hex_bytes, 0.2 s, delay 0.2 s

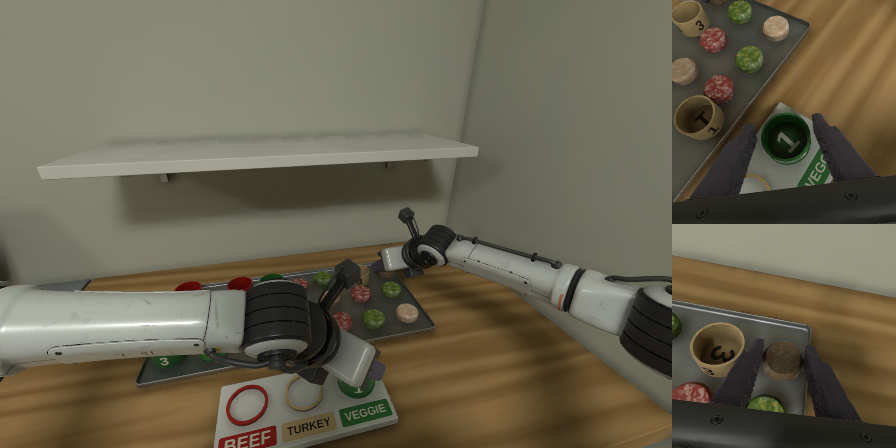R 134 421 659, -22 64 74, 96 0 28, 48. L 35 399 340, 35 79 50, 81 0 -58, 68. Base. Camera 465, 0 41 91, 100 0 0

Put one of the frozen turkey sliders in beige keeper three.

8D17317998398027CEA9189165A87084F744791780800800800
